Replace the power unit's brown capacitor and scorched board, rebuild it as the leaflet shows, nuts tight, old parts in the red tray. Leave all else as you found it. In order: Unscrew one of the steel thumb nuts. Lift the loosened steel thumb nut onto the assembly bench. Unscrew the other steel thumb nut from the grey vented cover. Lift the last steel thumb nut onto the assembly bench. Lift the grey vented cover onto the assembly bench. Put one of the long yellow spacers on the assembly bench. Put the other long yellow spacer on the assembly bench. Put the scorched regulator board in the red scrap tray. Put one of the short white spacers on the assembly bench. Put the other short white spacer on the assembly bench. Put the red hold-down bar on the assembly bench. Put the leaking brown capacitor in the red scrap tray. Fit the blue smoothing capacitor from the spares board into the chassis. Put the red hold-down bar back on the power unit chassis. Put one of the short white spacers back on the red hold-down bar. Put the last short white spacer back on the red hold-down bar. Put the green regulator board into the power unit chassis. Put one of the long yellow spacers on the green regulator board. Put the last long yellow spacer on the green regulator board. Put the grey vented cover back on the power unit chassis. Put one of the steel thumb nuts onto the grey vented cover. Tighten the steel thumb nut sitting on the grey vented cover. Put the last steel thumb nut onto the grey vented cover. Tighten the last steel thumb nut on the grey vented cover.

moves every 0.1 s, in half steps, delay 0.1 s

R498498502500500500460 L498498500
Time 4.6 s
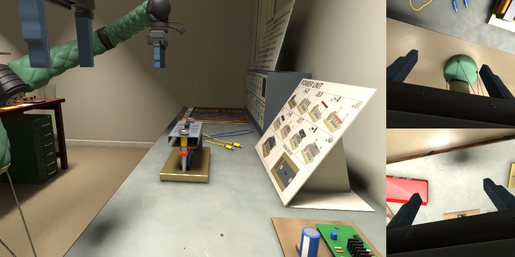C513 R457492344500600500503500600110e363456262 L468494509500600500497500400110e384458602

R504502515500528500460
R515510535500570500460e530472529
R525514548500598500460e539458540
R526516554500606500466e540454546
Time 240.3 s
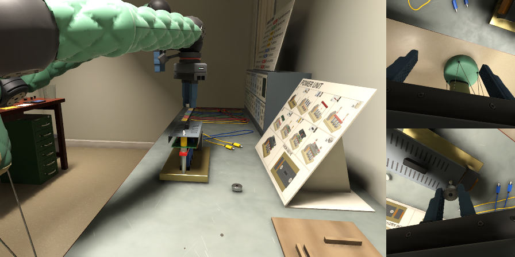C513 R498523450500600500440500580024e439480338 L468498509500600501497501400110e384458601

hold
R498512498
R498528498e505518505
R498534498
R498530498
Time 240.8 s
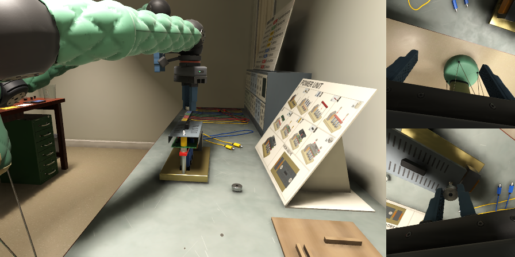C513 R498526450500600500440500580024e439481338 L468498509500600501497501400110e384458601

R498524498
R498514498
R498506498
hold
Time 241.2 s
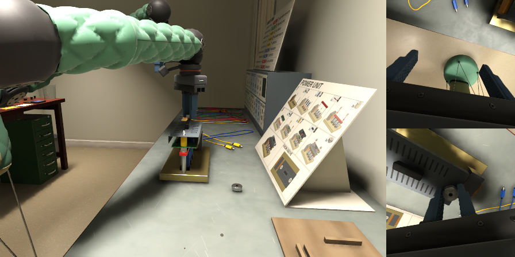C513 R498531450500600500440500580024e440483337 L468498509500600501497501400110e384458601

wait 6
R496502497
R496502499
R498502500
hold
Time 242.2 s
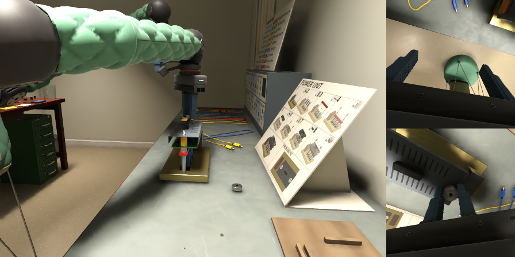C513 R498531450500600500440500580024e440483337 L468498509500600501497501400110e384458601

R500500500
hold
R498500498
R497498495
R497498495
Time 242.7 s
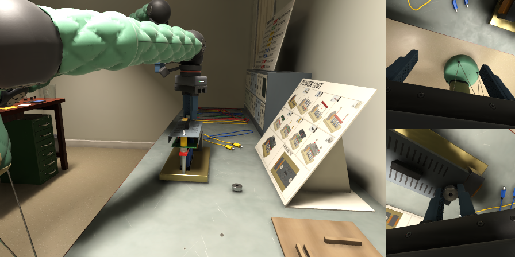C513 R498532450500600500440500580024e440483337 L468498509500600501497501400110e384458601

R496500497
R498502498
R498504498
R498502498
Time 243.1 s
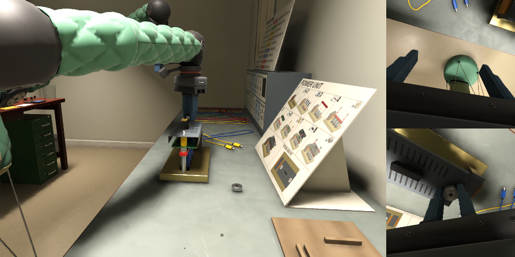C513 R498533450500600500440500580024e440484337 L468498509500600501497501400110e384458601

R498502498500500500497
R498502498
hold
R498504498
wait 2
R496502497
R496502499502500502500
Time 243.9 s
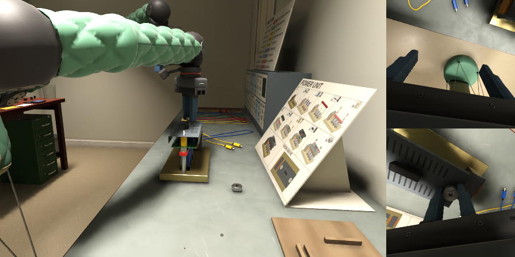C513 R498533450500600500440500580024e440484337 L468498509500600501497501400110e384458601

hold
R498496498500500498500
hold
hold
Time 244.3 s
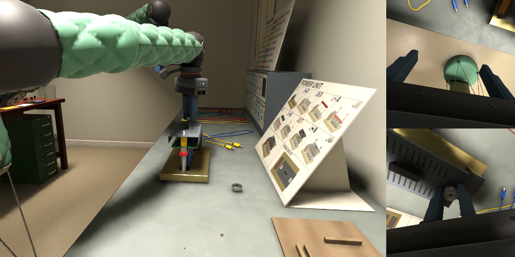C513 R498533450500600500440500580024e440484337 L468498509500600501497501400110e384458601

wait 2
R498498498
R498498498498508500500
R498498498498546500500
R498498500500586500500
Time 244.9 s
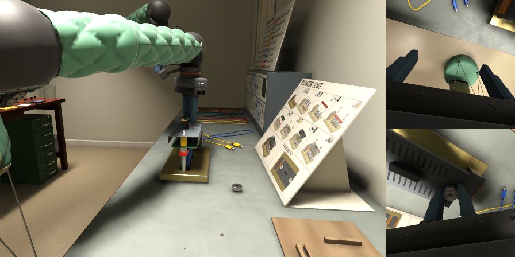C513 R498533450500600500442500582024e440484337 L468498509500600501497501400110e384458601

R498498500500608500500e501492510
R498498500500610500500
R498498500500614500500
R498498500500610500500e500486512
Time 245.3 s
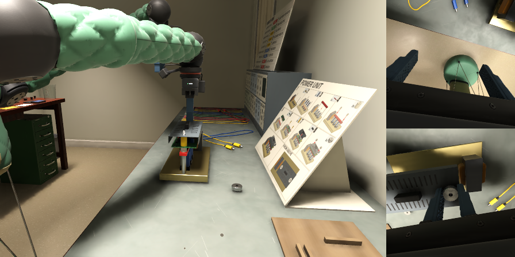C513 R498533450499600500519500598024e439481338 L468498509500600501497501400110e384458601

R498498500500614500500
R498498500498614500500
R498498498498610500500e500486514
R498498500500612500500
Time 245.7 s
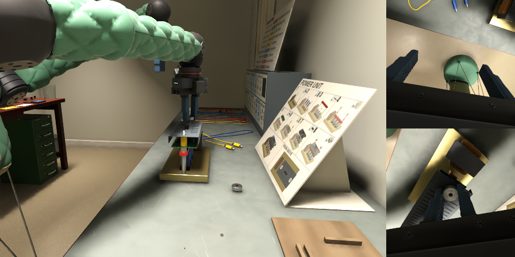C513 R498533450499600500579500562024e439477338 L468498509500600501497501400110e384458601

R498498500500612500500e498482514
R498498498500612500500
R498498498500612498500
R498498498500612500500e498480516
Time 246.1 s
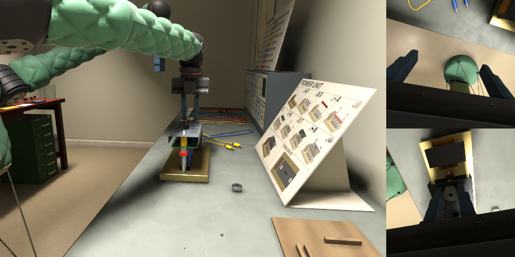C513 R498533450499600500599501485024e437471339 L468498509500600501497501400110e384458601

R498498498500612500500
R498498498500614500500
R498498498500612500500
R498498498500614500500e497476522
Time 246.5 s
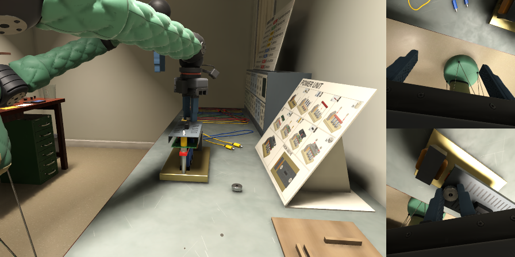C513 R499533450500600501557501418024e435465340 L468498509500600501497501400110e384458601

R498498498500612500500
R498498498498612500500
R498498498498612500500
R498498498500612500500e494472527
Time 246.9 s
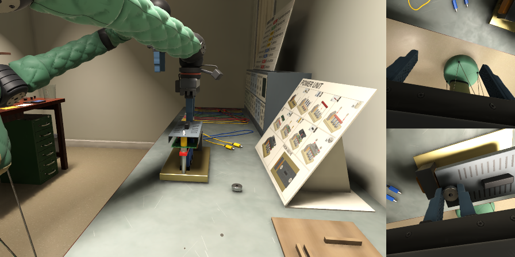C513 R499533450500600500478500402024e433458343 L468498509500600501497501400110e384458601

R498498498500614500500
R498498498500610500500
R498498498500612500500
R498498498500606500508
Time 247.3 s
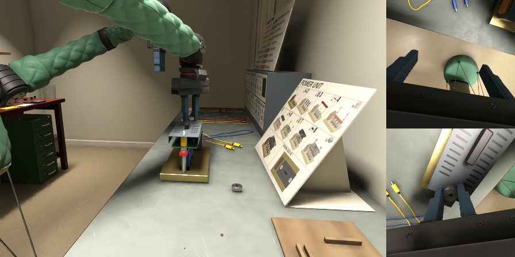C513 R498534450500600500414500449024e430450346 L468498509500600501497501400110e384458601

R498498498500566500500
R498498498500526500500
R498498498
R496496497500492498500
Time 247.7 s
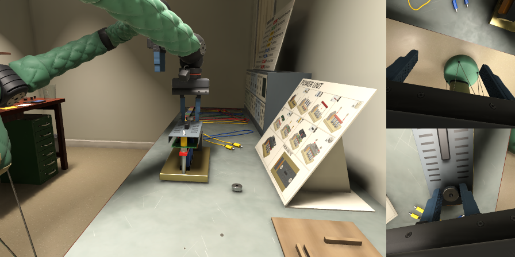C513 R499534450500600500400500497032e428445349 L468498509500600501497501400110e384458601

R496496497500454498500e514522504
R496496497500414500500
R498496498500394500500
R498498498500386500500
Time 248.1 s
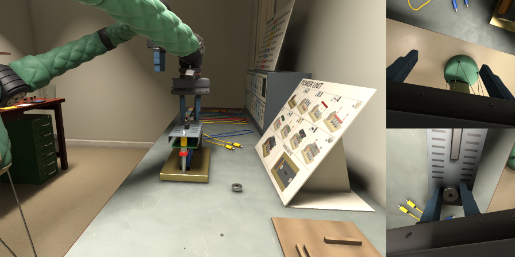C513 R498534450500600500406500467032e429447347 L468497509500600501497501400110e384458601

R498498500500388500500
R498498500500388500500e523548497
R498496500500388500500
R496496499500390498500
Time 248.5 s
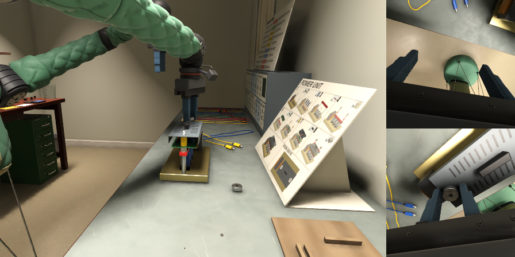C513 R499534450500600500470500405032e433458342 L468498509500600501497501400110e384458601

R496498497500388500500
R498498498500390500500e518544501
R498498498500388500500
R498496500500388500500
